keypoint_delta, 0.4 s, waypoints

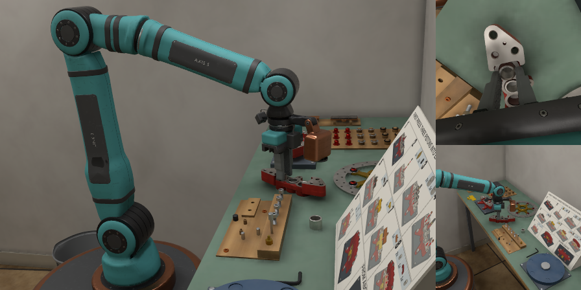R 130 461 1085, 0 100 0, 69 0 72, 22. Camera 505, -3 32 95, 100 9 0

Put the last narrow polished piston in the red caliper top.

R500503501515501514484501482
